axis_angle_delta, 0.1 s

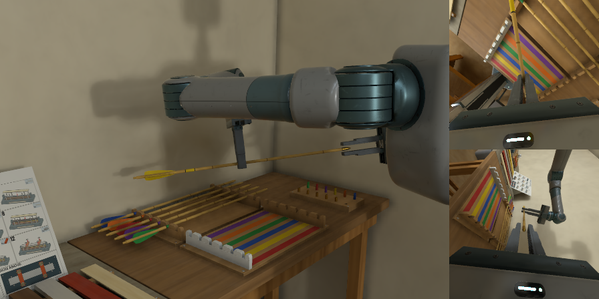R 542 -96 249, 24 97 -10, 20 6 98, 20. L 621 227 210, -27 -3 -96, 93 -26 -25, 7. Base. Camera -620 803 581, 90 -38 -23, -39 -92 0

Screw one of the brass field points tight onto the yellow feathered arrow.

right position: 0.0 0.0 0.0; rotation: -0.24 -0.97 0.10 29.8
left position: -0.1 0.0 0.1; rotation: 0.15 0.97 -0.17 2.5; gripper: 0.0
base: 0.0 0.0 0.0
